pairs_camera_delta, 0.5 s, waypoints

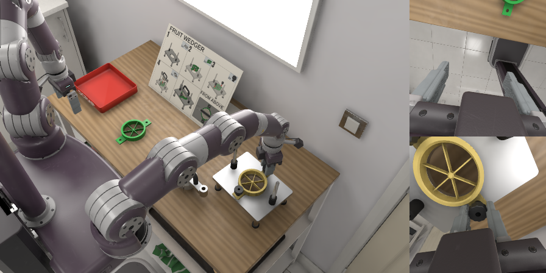R 218 108 1346, 0 63 78, -24 -76 61, 30. L -476 -122 1346, -1 62 78, 70 56 -44, 94. Base. Camera 2129, 0 -63 -78

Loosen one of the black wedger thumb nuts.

R: position x=+1 y=+1 z=+0 rotation rx=-0.1 ry=-10.0 rz=-13.1 grip=+14 | L: position x=+0 y=+0 z=+0 | base forward=+0 left=+0 turn_left=+0.0
